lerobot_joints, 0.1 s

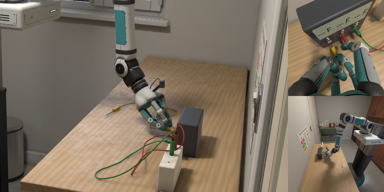R joints -12 69 105 -143 41 -33, 640 23 46, 66 -26 -70, -75 -22 -62, 20, tips 0 29 100, 33 -11 147, 8 8 148, -9 10 149, -33 -11 147. Torso joints 928. Camera 904 -1525 658, -21 93 -31, 97 24 6
{"j1.pos": -11.9, "j2.pos": 69.4, "j3.pos": 105.1, "j4.pos": -143.4, "j5.pos": 41.0, "j6.pos": -33.0, "grip.pos": 12, "thumb_x.pos": 0.0, "thumb_y.pos": 28.5, "thumb_z.pos": 100.0, "index_x.pos": 33.0, "index_y.pos": -11.0, "index_z.pos": 146.6, "middle_x.pos": 7.8, "middle_y.pos": 8.3, "middle_z.pos": 148.4, "ring_x.pos": -9.0, "ring_y.pos": 9.9, "ring_z.pos": 148.8, "little_x.pos": -32.7, "little_y.pos": -10.7, "little_z.pos": 147.0, "t1.pos": 928.1}

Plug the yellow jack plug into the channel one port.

{"j1.pos": -11.4, "j2.pos": 69.2, "j3.pos": 104.3, "j4.pos": -143.7, "j5.pos": 39.5, "j6.pos": -34.0, "grip.pos": 3, "thumb_x.pos": 0.0, "thumb_y.pos": 28.4, "thumb_z.pos": 100.1, "index_x.pos": 33.0, "index_y.pos": -10.1, "index_z.pos": 146.4, "middle_x.pos": -0.3, "middle_y.pos": 6.8, "middle_z.pos": 145.5, "ring_x.pos": -1.0, "ring_y.pos": 9.2, "ring_z.pos": 146.3, "little_x.pos": -32.8, "little_y.pos": -10.8, "little_z.pos": 146.9, "t1.pos": 928.1}
